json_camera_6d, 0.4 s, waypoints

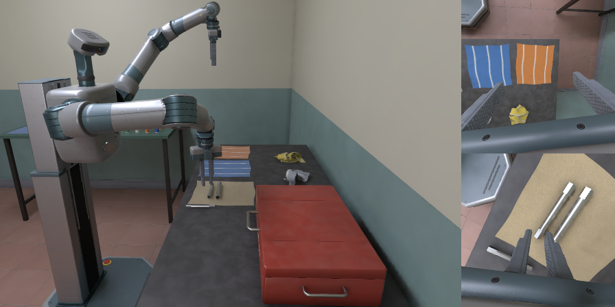R -103 126 1387, 1 95 31, 94 -12 32, 24. L -97 -519 1752, -1 86 50, -10 -50 86, 128. Base. Camera 625, -1 -95 -31
{"right": {"position": [-0.103, 0.126, 1.387], "rotation": [-0.342, -0.289, 0.894, 0.940, -0.117, 0.321], "gripper": 0.024}, "left": {"position": [-0.097, -0.519, 1.752], "rotation": [-0.995, 0.039, -0.094, -0.101, -0.502, 0.859], "gripper": 0.128}, "base": [0.000, 0.000, 0.000]}

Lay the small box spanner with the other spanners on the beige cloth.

{"right": {"position": [-0.115, 0.143, 1.346], "rotation": [-0.767, -0.192, 0.613, 0.642, -0.248, 0.725], "gripper": 0.027}, "left": {"position": [-0.097, -0.519, 1.752], "rotation": [-0.995, 0.038, -0.094, -0.101, -0.503, 0.859], "gripper": 0.128}, "base": [0.000, 0.000, 0.000]}
